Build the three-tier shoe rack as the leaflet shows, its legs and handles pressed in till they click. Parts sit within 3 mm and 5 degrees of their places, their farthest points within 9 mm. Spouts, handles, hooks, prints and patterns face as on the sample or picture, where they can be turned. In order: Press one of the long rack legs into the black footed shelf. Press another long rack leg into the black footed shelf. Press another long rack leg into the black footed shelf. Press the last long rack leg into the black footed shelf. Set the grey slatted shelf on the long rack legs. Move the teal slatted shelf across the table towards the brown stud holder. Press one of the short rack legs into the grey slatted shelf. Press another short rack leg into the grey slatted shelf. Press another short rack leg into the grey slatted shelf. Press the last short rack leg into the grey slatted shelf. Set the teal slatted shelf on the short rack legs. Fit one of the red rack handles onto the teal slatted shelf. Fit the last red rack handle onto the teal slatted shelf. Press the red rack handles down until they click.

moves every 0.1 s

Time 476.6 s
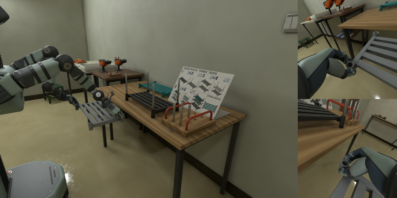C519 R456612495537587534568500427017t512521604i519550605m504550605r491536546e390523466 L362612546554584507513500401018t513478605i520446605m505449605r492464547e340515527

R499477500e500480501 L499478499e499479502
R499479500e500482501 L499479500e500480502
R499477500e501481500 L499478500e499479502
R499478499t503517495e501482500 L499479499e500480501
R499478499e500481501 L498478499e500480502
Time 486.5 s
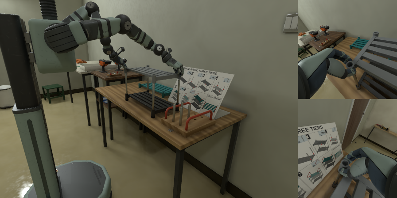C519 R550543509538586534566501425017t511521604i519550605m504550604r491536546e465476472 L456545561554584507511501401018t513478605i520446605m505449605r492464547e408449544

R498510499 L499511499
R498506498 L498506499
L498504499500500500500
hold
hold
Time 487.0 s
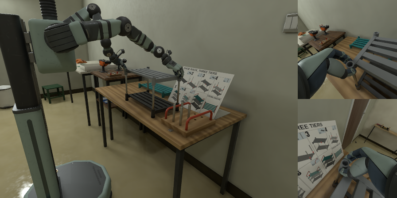C519 R550546508538586534566501425017t511521604i519550605m504550604r491536546e466478472 L456547561555583507511501401018t514478604i521446605m505449605r492464547e410451544

R499501500 L499501500
R499504501 L500502501
R499504502 L498502501
R498501502 L497500500
R497500500 L496499499
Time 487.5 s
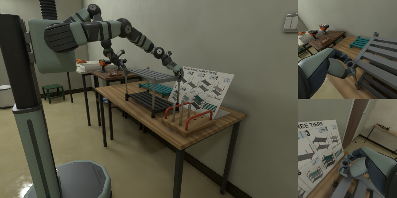C519 R550547509538586534566501425017t511521604i519550605m504550604r491536546e466480473 L456548561555583507511501401018t513478605i521446605m505448605r492464547e410452544

R496499498
R496499496
R496499495
L498498498
R499499497 L499498497
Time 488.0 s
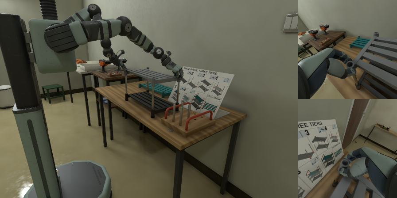C519 R550548508538586534566501425017t512521604i519550605m504550604r491536546e466478472 L456548561555584507511501401018t513478604i521446605m505448605r492464547e410452544

R501499498 L500498496
R502498499 L500498496
R502498499 L501499497
L502499500
L502499502
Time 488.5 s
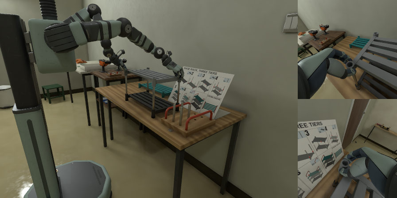C519 R551548508538586534566501425017t511521604i519550605m504550604r491536546e466480472 L457548561554584507511501401018t513478604i520446605m505448605r492464547e411452543

L500499503
R498499499 L498499501
R497499500 L497499499
L497499499i498509498
hold
hold
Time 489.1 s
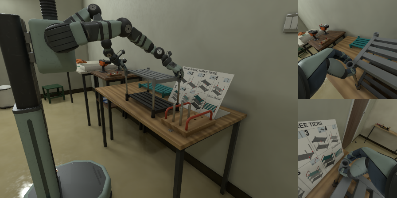C519 R550548508538586534566501425017t511521604i519550605m504550604r491536546e466480472 L457548561555583507511501401018t513478604i520446606m505448605r492464547e411452544

R498498499
hold
R498498500
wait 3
R498501499 L498501499
R498503499 L498503499
R498504499 L498504499
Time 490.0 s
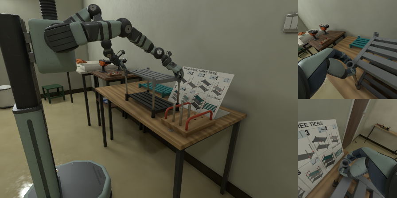C519 R550548509538586534566501425017t511521604i519550605m504550604r491536546e466480473 L456549561555583507511501401018t513478604i520446606m505448605r492464547e411452543

R498505499 L498504499
L498503499
hold
hold
R498503500 L498502499
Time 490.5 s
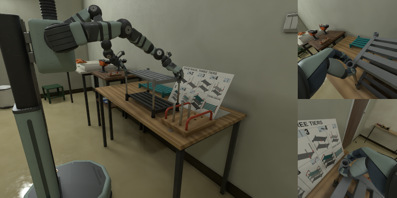C519 R550549509538586534566501425017t512521604i519550605m504550604r491536546e466481473 L456550561555583507511501401018t514478604i520446606m505448605r492464547e412453543

R498504500t501514496i500496499m500491496 L499503500t499486496i499507498m500505498
R498505500t500505499i500499500m500497499 L499504500t500495499i500502500m500502500
R498506500t500499500i500501500m500501500 L499505499t500501500i500499500m500499500
hold
Rt499499500i499501500m500501500 Lt499501500i500499500m500499500
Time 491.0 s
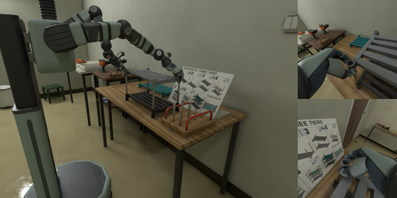C519 R550550509538586534566501425020t513520604i520552605m504552605r491536546e466482473 L456551561555584507511501401021t514479605i520445606m506447606r492464547e413454543

Rt499499500m500501500 Lt499501500i500499500m500499500
Rt498496500i500503500m500503500 Lt499503500i500497500m500497500
Rt498493500i500509500m500509500r500499503 Lt499506499i500492499m500491499r500501502
R497499498t498489500i501512500m500514500r501498505 L499498500t499509500i500490499m500489500r500501504
R496490498t498488500i500511500m501511500r501498506 L498490499t499507500r500501504e495496503
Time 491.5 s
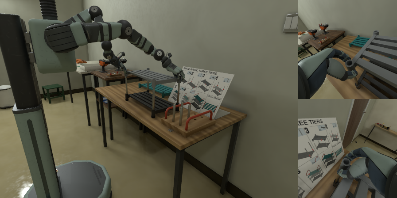C519 R550550509538586534566501425036t514514604i520561605m504563605r491535550e466482473 L456551561554584507511501401037t513486604i520436605m506437605r492465550e412454544

R495479497t497489500m501505501r501499505 L496480499t499503500i500496500r500501505e488488504
R492468494t498495500i500503500r500500504 L493471498r500501504e482480502
R487464490t500503500r500500503 L489467495t500499500r500501504e479477499
R477471484t501506500 L482472490
R469482480 L475480485
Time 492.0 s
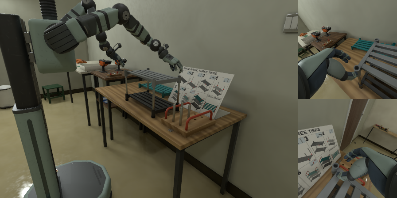C519 R543536504538586534566501425043t512510604i520566605m505566606r492534555e464465468 L450537558555583507511501401041t513488604i520434605m506435606r492466555e403443543

R468489480t501504501 L474487484
R471491483 L476490484
R477493486t500501500 L479494487e497496497
R481494488 L485495490e503517527
R489497493 L492497495e504523534
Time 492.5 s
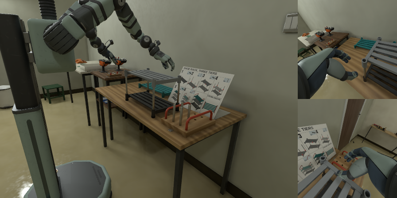C519 R530532496538586535566501425040t513513605i520566605m505565606r492534555e461452460 L440533551555583507511501401041t513487604i520434605m506435606r492466555e400441543

R496499499 L498499500500499500500e502513518
hold
L499499498
hold
hold
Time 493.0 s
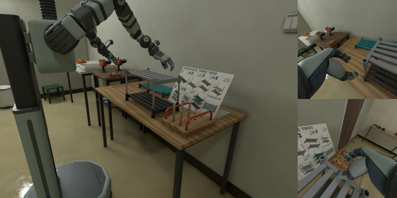C519 R530532496538586534566501425040t513513604i520566605m505565606r492534555e460451460 L440533551554584507512501401041t513487604i520434605m506435606r492466555e401444547

R500500499
hold
hold
hold
hold
B501501500
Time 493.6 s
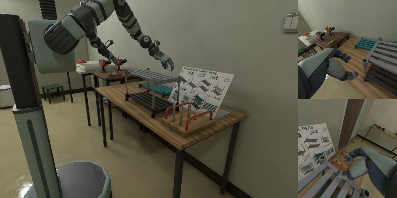C519 R530532496538586534566501425040t513513604i520566605m505565606r492534555e461451460 L440533551554584507512501401041t513487604i520434605m506435606r492466555e401444547

R499500499 B506503501
B513507503
B520512505
B527517507
B533521509
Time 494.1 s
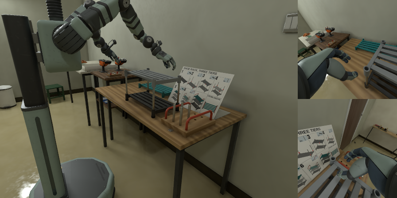C519 R535532508537586535567501426040t513513604i520566605m505565606r492534555e465452469 L444533562554584508513501401041t513487604i520434605m506435606r492466555e404444556

B539524510
B543526511
R499498499 B547528512
L499499499 B551531513
B553532513
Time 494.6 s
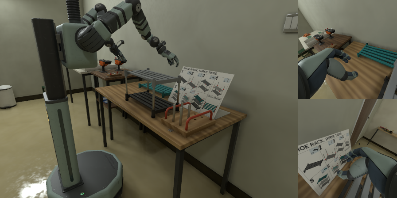C519 R545532541536586537570501429040t513513604i520566605m505565606r492534555e477451498 L452533591554584511518501402041t513487604i520434605m506435606r492466555e412444582

B553533513
B554533513
B554533514
B553532513
B550530513
